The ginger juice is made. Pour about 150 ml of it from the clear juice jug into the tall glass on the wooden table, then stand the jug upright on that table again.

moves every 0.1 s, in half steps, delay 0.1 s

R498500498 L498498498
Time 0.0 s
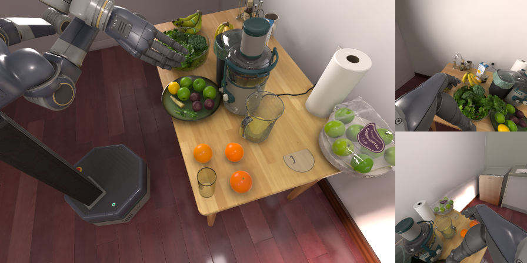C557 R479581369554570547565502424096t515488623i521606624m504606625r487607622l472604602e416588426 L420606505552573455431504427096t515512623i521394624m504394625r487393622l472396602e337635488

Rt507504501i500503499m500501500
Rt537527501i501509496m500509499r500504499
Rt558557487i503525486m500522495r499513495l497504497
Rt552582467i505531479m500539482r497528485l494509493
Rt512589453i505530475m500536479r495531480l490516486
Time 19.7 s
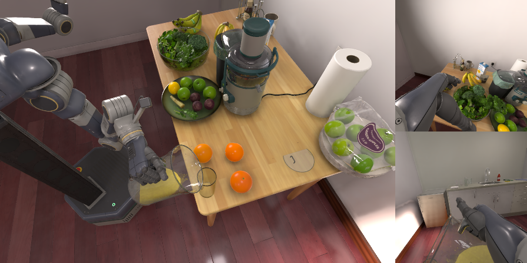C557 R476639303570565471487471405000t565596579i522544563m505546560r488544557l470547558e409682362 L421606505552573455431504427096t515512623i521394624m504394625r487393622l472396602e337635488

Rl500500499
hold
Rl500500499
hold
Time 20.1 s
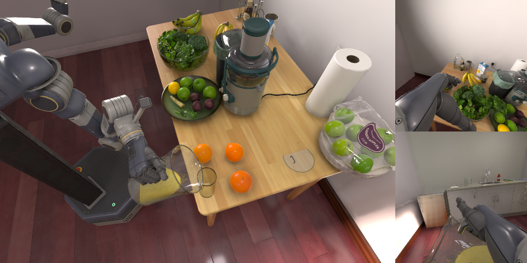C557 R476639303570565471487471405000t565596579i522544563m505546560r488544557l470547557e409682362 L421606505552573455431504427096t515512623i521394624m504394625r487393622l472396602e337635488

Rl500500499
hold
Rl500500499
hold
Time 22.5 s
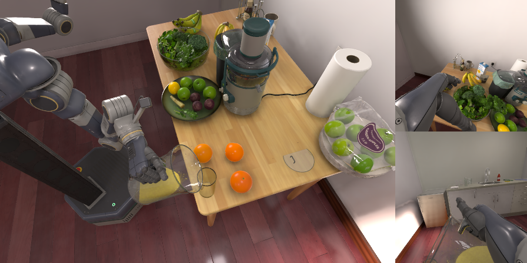C557 R476639303570565471487471405000t565596579i522544563m505546559r488544556l470546555e409682362 L421606505552573455431504427096t515512623i521394624m504394625r487393622l472396602e337635488

hold
hold
hold
Rr500502497
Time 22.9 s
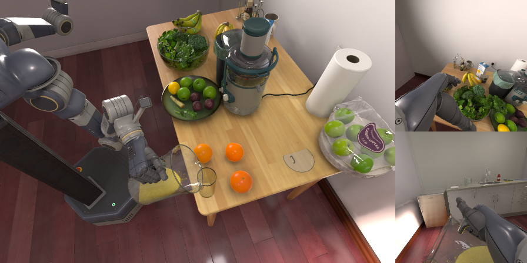C557 R476639303570565471487471405000t565596579i522544563m505546559r488544556l470546555e409682362 L421606505552573455431504427096t515512623i521394624m504394625r487393622l472396602e337635488

hold
hold
hold
hold
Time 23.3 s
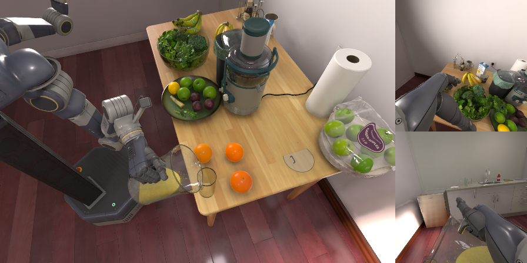C557 R476639303570565471487471405000t565596579i522544563m505546559r488544556l470546555e409682362 L421606505552573455431504427096t515512623i521394624m504394625r487393622l472396602e337635488

hold
hold
hold
hold
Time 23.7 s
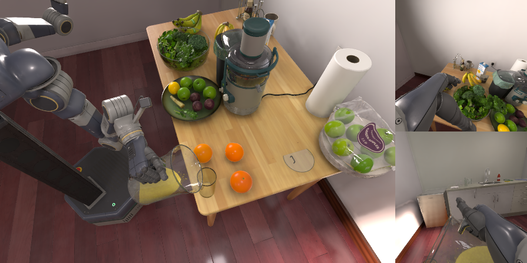C557 R476639303570565471487471405000t565596579i522544563m505546559r488544556l471546555e409682362 L421606505552573455431504427096t515512623i521394624m504394625r487393622l472396602e337635488

hold
hold
hold
hold
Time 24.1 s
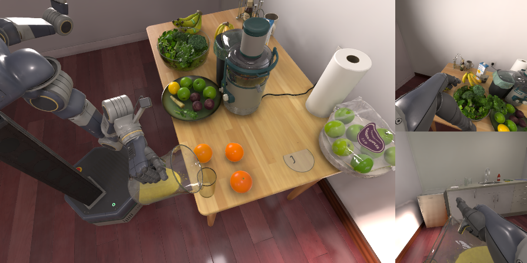C557 R476639303570565471487471405000t565596579i522544563m505546559r488544556l471546555e409682362 L421606505552573455431504427096t515512623i521394624m504394625r487393622l472396602e337635488

R496498501501500504500
hold
R500498500501498506500
R500500502501498508500
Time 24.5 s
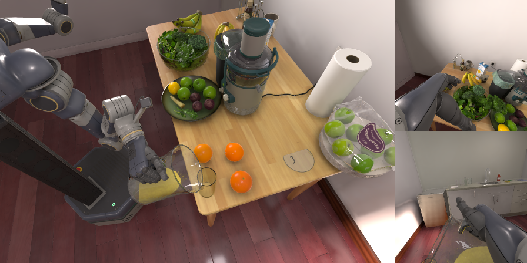C557 R476639303569567471488471405000t565596579i522544563m505546559r488544556l471546555e410682362 L421606505552573455431504427096t515512623i521394624m504394625r487393622l472396602e337635488

R502502502502498510500
R505502503502498510500
R504504501502498512500l500500499
R505506503500496514500
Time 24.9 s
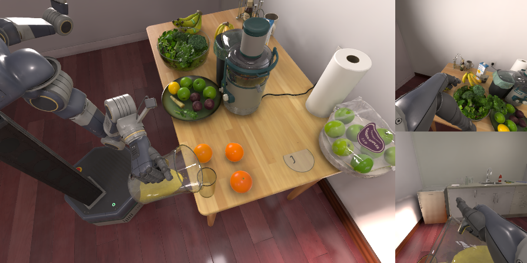C557 R477641304564571473491471405000t565596579i522544563m505546559r488544556l471546555e412681362 L421606505552573455431504427096t515512623i521394624m504394625r487393622l472396602e337635488

R505506503500496514500
R505506503502498514500
R506506501502498514500
R506504501500496512500e513498494
